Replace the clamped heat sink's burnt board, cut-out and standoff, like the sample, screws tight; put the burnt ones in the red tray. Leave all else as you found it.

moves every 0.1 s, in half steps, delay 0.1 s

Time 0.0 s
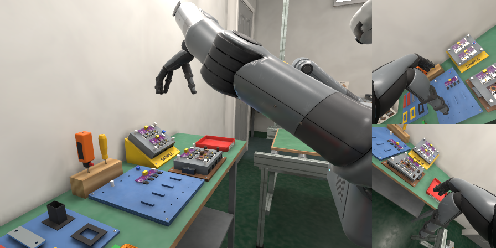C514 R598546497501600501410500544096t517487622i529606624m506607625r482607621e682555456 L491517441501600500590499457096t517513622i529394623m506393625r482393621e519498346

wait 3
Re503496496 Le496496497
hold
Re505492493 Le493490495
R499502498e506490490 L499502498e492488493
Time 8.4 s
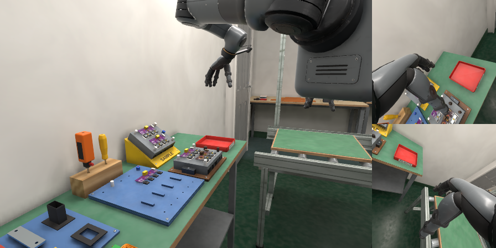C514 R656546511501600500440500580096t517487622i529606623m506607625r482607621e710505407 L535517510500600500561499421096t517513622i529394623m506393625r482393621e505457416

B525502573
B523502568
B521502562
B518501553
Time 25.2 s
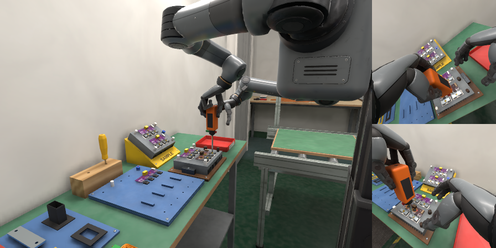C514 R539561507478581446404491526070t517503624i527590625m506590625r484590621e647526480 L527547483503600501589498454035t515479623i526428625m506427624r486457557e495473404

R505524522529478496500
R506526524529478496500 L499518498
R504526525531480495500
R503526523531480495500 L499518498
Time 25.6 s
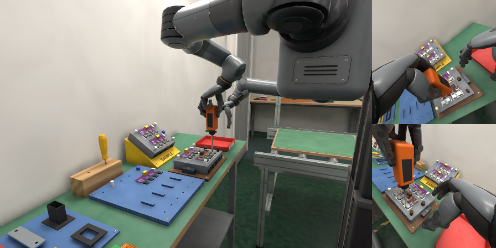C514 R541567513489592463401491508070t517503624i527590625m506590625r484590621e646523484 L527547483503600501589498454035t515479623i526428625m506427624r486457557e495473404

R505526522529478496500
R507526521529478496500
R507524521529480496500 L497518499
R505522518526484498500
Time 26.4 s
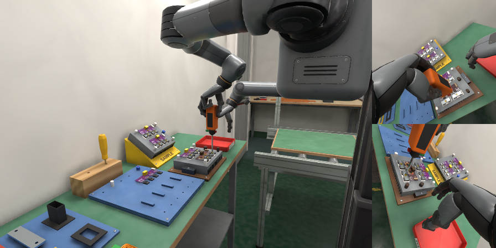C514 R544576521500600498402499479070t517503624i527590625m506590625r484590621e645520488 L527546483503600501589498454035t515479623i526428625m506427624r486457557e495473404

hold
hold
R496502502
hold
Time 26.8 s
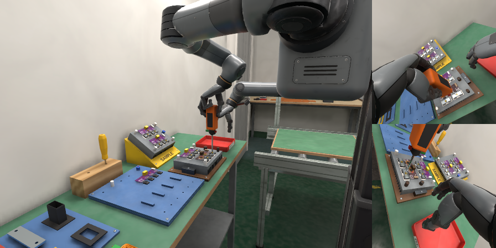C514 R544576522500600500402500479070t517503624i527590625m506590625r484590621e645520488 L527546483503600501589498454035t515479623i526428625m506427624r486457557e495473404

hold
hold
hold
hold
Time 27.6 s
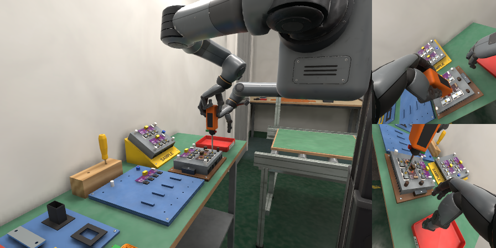C514 R544576522500600500402500479070t517503624i527590625m506590625r484590621e645520488 L527546483503600501589498454035t515479623i526428625m506427624r486457557e495473404

L500506500
L500496500e499504498
L498488501
L499482498
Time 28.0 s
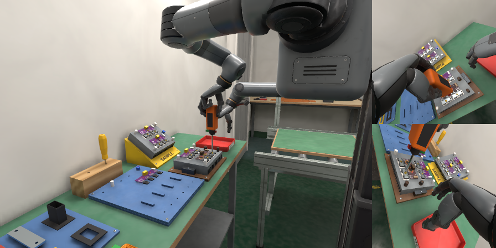C514 R544576522500600500402500479070t517503624i527590625m506590625r484590621e645520488 L527546483503600500589497454035t515479623i526428625m506427624r486457557e495473404

L495482496
L492484493
L475494486
L459502483
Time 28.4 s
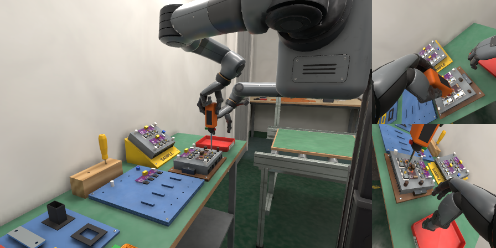C514 R544576522500600500402500479070t517503624i527590625m506590625r484590621e645520488 L526543483503600500589497454035t515479623i526428625m506427624r486457557e494472403

L462506484
L473504487
L486504491
L498506496498498501500
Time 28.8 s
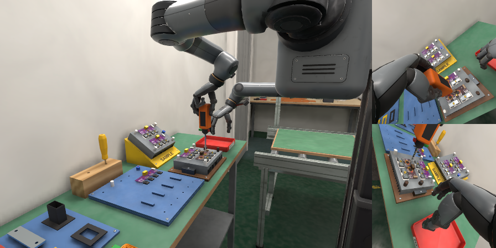C514 R544577522500600500402500479070t517503624i527590625m506590625r484590621e645520488 L518544480503600500589497454035t515479623i526428625m506427624r486457557e489471398

hold
L503500501500500500500
hold
hold
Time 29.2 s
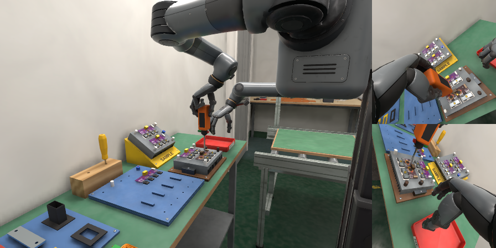C514 R544577522500600500402500479070t517503624i527590625m506590625r484590621e645520488 L518545480503600499589497455035t515479623i526428625m506427624r486457557e490471398

hold
hold
hold
hold
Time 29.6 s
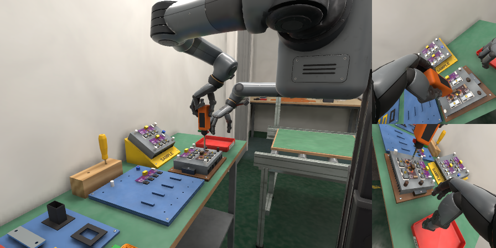C514 R544577522500600500402500479070t517503624i527590625m506590625r484590621e645520488 L518545480503600499589497455035t515479623i526428625m506427624r486457557e489471398

hold
L502500499
L504504500
L504508500
L503510501
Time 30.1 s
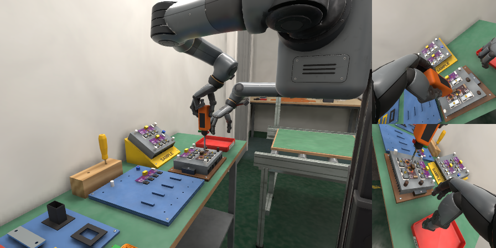C514 R544577522500600500402500479070t517503624i527590625m506590625r484590621e645520488 L518546480503600499589497455035t515479623i526428625m506427624r486457557e490472398

L500514500
L498522496
hold
L496522497
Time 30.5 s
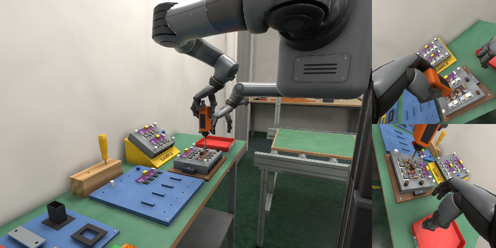C514 R544576522500600500402500479070t517503624i527590625m506590625r484590621e645520488 L519547480502600500589498455035t515479623i526428625m506427624r486457557e490472399

hold
hold
hold
hold
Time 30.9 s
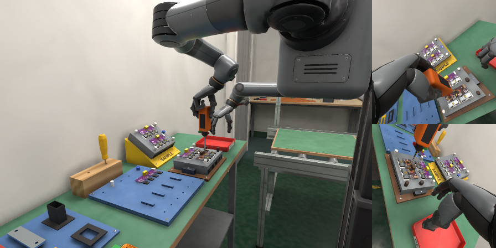C514 R544576522500600500402500479070t517503624i527590625m506590625r484590621e645520488 L518547480502600500589498455035t515479623i526429624m506427624r486457557e490472398

hold
hold
hold
L499510498
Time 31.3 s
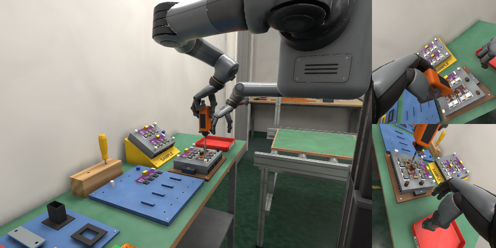C514 R544576522500600500402500479070t517503624i527590625m506590625r484590621e645520488 L519547480502600500589498455035t515479623i526429624m506427624r486457557e490472398

L501496497
L500490500
L500484500
L499484498
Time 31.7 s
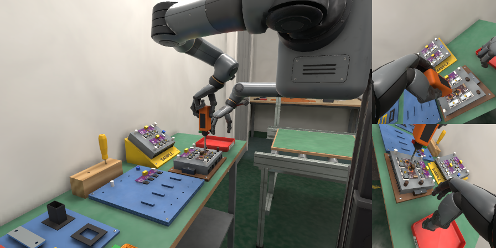C514 R544577522500600500402500479070t517503624i527590625m506590625r484590621e645520488 L518546480503600499589497455035t515479623i526429624m506427624r486457557e490472398

L498490496501500497500
L496498497
L497504499
L498504501
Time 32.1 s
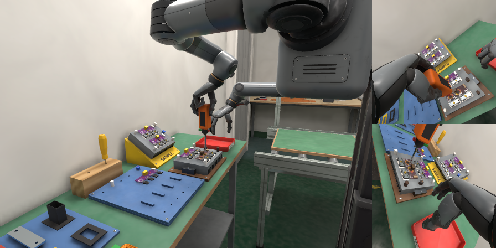C514 R544576522500600500402500479070t517503624i527590625m506590625r484590621e645520488 L518544479504600500589496455035t515479623i526429624m506427624r486457557e489471397

hold
L502498499
hold
hold
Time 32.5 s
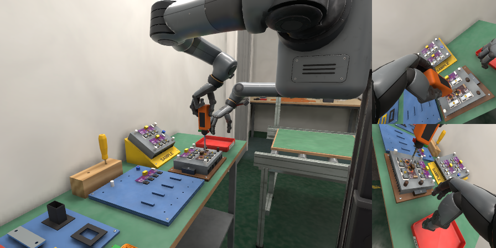C514 R544577522500600500402500479070t517503624i527590625m506590625r484590621e645520488 L518545480504600500589496455035t515479623i526429624m506427624r486457557e489471398

L500504500
L498508501
L498510501
L500510500
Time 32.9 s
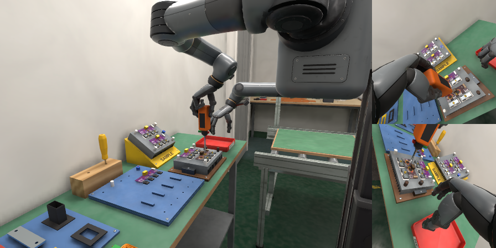C514 R544577522500600500402500479070t517503624i527590625m506590625r484590621e645520488 L518546480504600500589496455035t515479623i526429624m506427624r486457557e489472398

L501514497
L500520496
L498522496
hold
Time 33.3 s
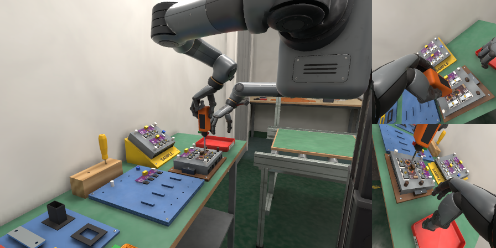C514 R544576522500600500402500479070t517503624i527590625m506590625r484590621e645520488 L518547480504600500589497455035t515479623i526429624m506427624r486457557e489472398

hold
hold
hold
hold
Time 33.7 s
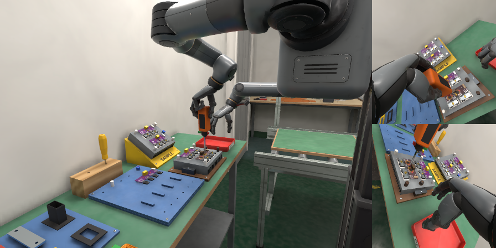C514 R544576522500600500402500479070t517503624i527590625m506590625r484590621e645520488 L518547480504600501589497455035t515479623i526429624m506427624r486457557e489472398

hold
hold
hold
hold
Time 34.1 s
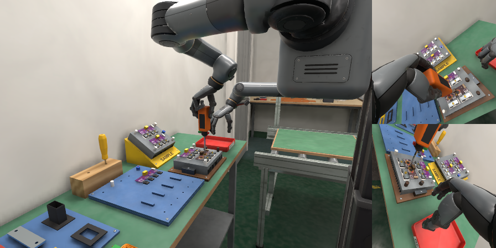C514 R544576522500600500402500479070t517503624i527590625m506590625r484590621e645520488 L518547480504600501589497455035t515479623i526429624m506427624r486457557e489472398

Rt500499500i500502500m500498500
Rt500495500i501506501m500484494r501489498
Rt500489499i501511500m500466479r503467488
Rt500487498i501512499m500460459r503454464
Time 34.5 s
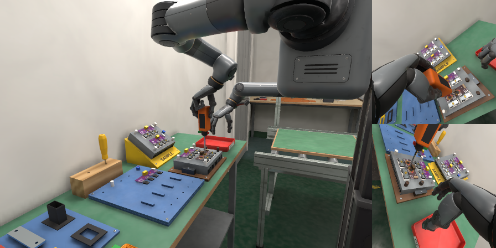C514 R544576522500600500402500479071t517502624i528593625m506584623r484587621e645520488 L518547480504600501589497455035t515479623i526429624m506427624r486457557e489472398

Rt500489498i501508498m500475462r502465451
Rm500490478r501486462
hold
Ri500501500m500498495r500500495
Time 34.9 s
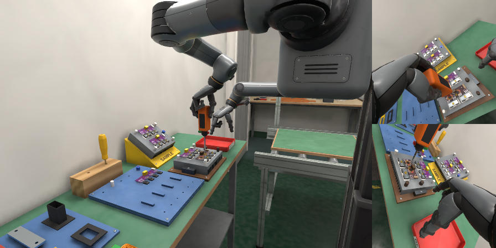C514 R544576522500600500402500479071t517487622i529604624m506545580r487540572e645520488 L518546480504600501589497455035t515479623i526429624m506427624r486457557e489472398

hold
Rm500500497
L499522498
hold
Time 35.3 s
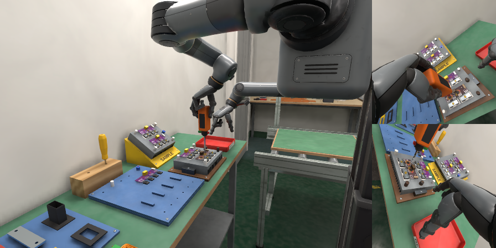C514 R544576522500600500402500479071t517487622i529606624m506544575r487540567e645520488 L518547480504600501589497455035t515479623i526429624m506427624r486457557e489472398

L499520498
hold
L496520497
hold
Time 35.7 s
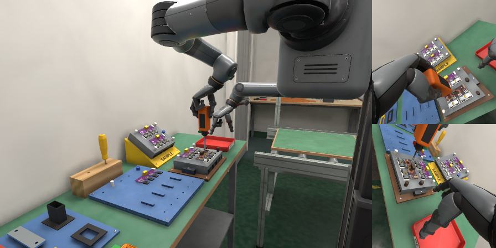C514 R544576522500600500402500479071t517487622i529605624m506544575r487540567e645520488 L518546480504600501589497455035t515479623i526429624m506427624r486457557e489472398

hold
hold
L499518498
hold
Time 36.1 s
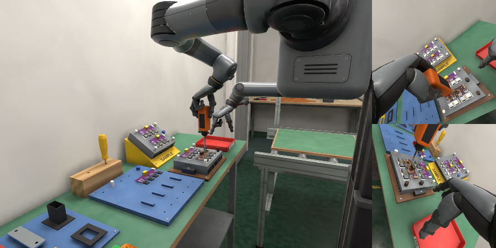C514 R544576522500600500402500479071t517487622i529605624m506544575r487540567e645520488 L518546480504600501589497455035t515479623i526429624m506427624r486457557e489472398

hold
hold
hold
hold
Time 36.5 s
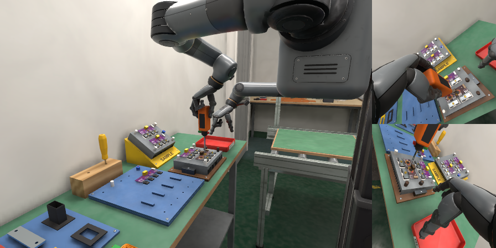C514 R544576522500600500402500479071t517487622i529605624m506544575r487540567e645520488 L518546480504600500589497455035t515479623i526429624m506427624r486457557e489472398

hold
L499506498
L501494497e499502498
L500488500
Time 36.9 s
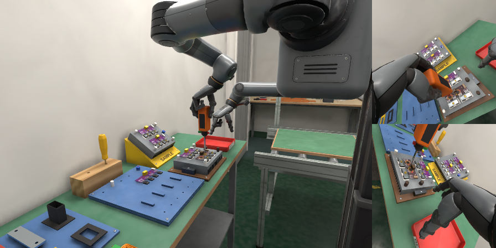C514 R544576522500600500402500479071t517487622i529605624m506544575r487540567e645520488 L518546480504600500589497455035t515479623i526429624m506427624r486457557e489472398

L502482499
L502480492
L503484485
L506494469
